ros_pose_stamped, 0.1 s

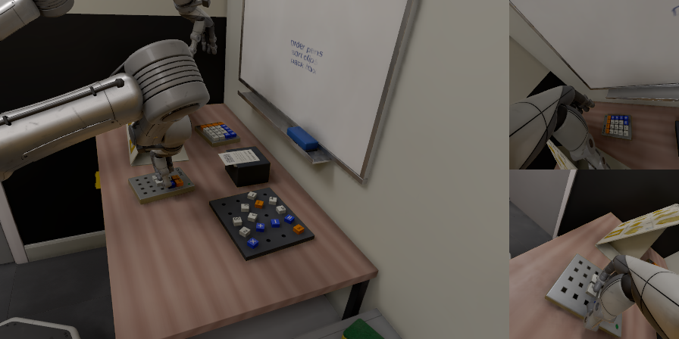R 570 7 794, -1 -11 -99, 15 98 -11, 10, tips 16 30 123, 19 66 120, 7 47 80, -11 43 71. L 798 162 1114, 0 0 -100, -87 -49 0, 104, tips 9 10 133, 25 -112 135, 6 -113 135, -11 -113 131. Base. Camera 214 -817 1379, 56 65 -51, 79 -61 8
right_pose: {position: {x: 0.5704, y: 0.0065, z: 0.7940}, orientation: {x: -0.077, y: -0.996, z: 0.054, w: 0.002}}
right_gripper: {position: 0.0100}
right_thumb: {thumb_x: 0.0163, thumb_y: 0.0302, thumb_z: 0.1225}
right_index: {index_x: 0.0189, index_y: 0.0659, index_z: 0.1198}
right_middle: {middle_x: 0.0071, middle_y: 0.0470, middle_z: 0.0798}
right_ring: {ring_x: -0.0105, ring_y: 0.0433, ring_z: 0.0709}
left_pose: {position: {x: 0.7979, y: 0.1621, z: 1.1137}, orientation: {x: -0.865, y: 0.503, z: 0.000, w: 0.001}}
left_gripper: {position: 0.1037}
left_thumb: {thumb_x: 0.0088, thumb_y: 0.0099, thumb_z: 0.1331}
left_index: {index_x: 0.0249, index_y: -0.1125, index_z: 0.1348}
left_middle: {middle_x: 0.0065, middle_y: -0.1126, middle_z: 0.1353}
left_ring: {ring_x: -0.0114, ring_y: -0.1133, ring_z: 0.1313}
base: {forward: 0.0000, left: 0.0000, turn_left: 0.000}

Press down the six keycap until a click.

right_pose: {position: {x: 0.5714, y: -0.0015, z: 0.8031}, orientation: {x: -0.090, y: -0.994, z: 0.058, w: 0.005}}
right_gripper: {position: 0.0165}
right_thumb: {thumb_x: 0.0161, thumb_y: 0.0302, thumb_z: 0.1225}
right_index: {index_x: 0.0159, index_y: 0.0789, index_z: 0.1278}
right_middle: {middle_x: 0.0070, middle_y: 0.0471, middle_z: 0.0800}
right_ring: {ring_x: -0.0103, ring_y: 0.0433, ring_z: 0.0705}
left_pose: {position: {x: 0.7994, y: 0.1621, z: 1.1131}, orientation: {x: -0.865, y: 0.502, z: 0.001, w: 0.000}}
base: {forward: 0.0000, left: -0.0001, turn_left: 0.000}
